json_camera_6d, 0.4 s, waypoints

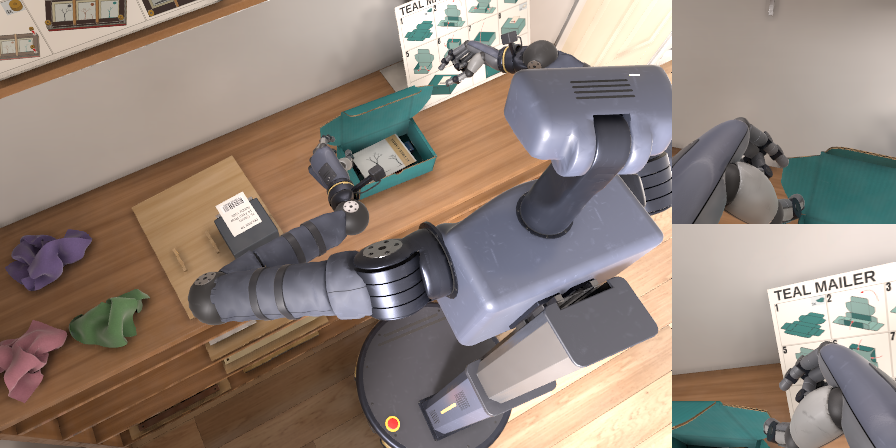R 277 -375 1252, -74 46 50, -25 -87 43, 21, tips 15 22 124, 15 72 125, 6 44 74, -10 40 66, -22 39 60. L 8 -179 1165, 25 -47 85, 78 62 12, 20, tips 15 -22 124, 15 -71 125, 6 -44 75, -10 -40 66, -22 -39 59. Base. Camera 1171, -1 -44 -90
{"right": {"position": [0.277, -0.375, 1.252], "rotation": [-0.631, -0.196, -0.751, -0.248, -0.866, 0.435], "gripper": 0.021, "thumb": [0.015, 0.022, 0.124], "index": [0.015, 0.072, 0.125], "middle": [0.006, 0.044, 0.074], "ring": [-0.010, 0.040, 0.066], "little": [-0.022, 0.039, 0.060]}, "left": {"position": [0.008, -0.179, 1.165], "rotation": [0.579, -0.627, -0.522, 0.776, 0.620, 0.115], "gripper": 0.020, "thumb": [0.015, -0.022, 0.124], "index": [0.015, -0.071, 0.125], "middle": [0.006, -0.044, 0.075], "ring": [-0.010, -0.040, 0.066], "little": [-0.022, -0.039, 0.059]}, "base": [0.000, 0.000, 0.000]}

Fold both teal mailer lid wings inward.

{"right": {"position": [0.277, -0.375, 1.252], "rotation": [-0.631, -0.196, -0.751, -0.248, -0.866, 0.435], "gripper": 0.020, "thumb": [0.015, 0.022, 0.124], "index": [0.015, 0.072, 0.125], "middle": [0.007, 0.043, 0.074], "ring": [-0.010, 0.040, 0.066], "little": [-0.021, 0.038, 0.059]}, "left": {"position": [-0.036, -0.188, 1.166], "rotation": [0.412, -0.749, -0.519, 0.767, 0.593, -0.246], "gripper": 0.021, "thumb": [0.015, -0.022, 0.124], "index": [0.015, -0.071, 0.125], "middle": [0.006, -0.044, 0.074], "ring": [-0.010, -0.040, 0.066], "little": [-0.021, -0.039, 0.059]}, "base": [0.000, 0.000, 0.000]}
